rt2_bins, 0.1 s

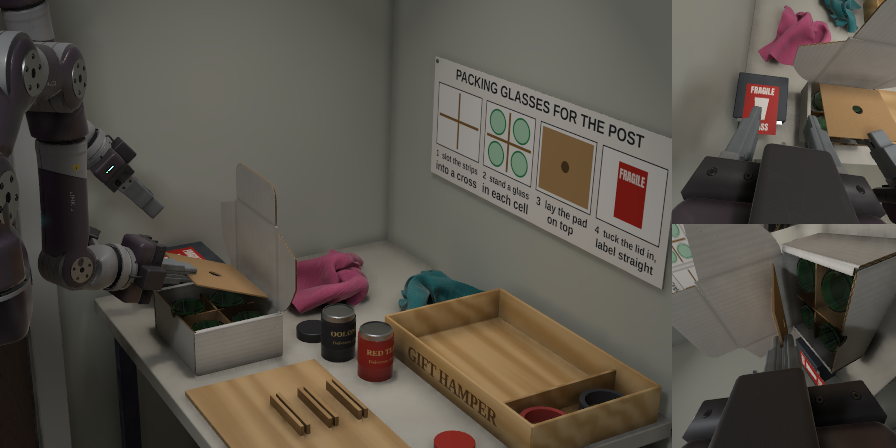R 430 98 146, 89 28 -35, -36 0 -93, 2. L 438 274 205, 65 -7 -75, -9 -100 1, 57. Base. Camera -139 -1389 838, 46 81 -36, 87 -49 1

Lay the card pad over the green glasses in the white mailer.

0 128 128 127 128 128 128 255 128 128 128 128 128 128 100 128 128 128
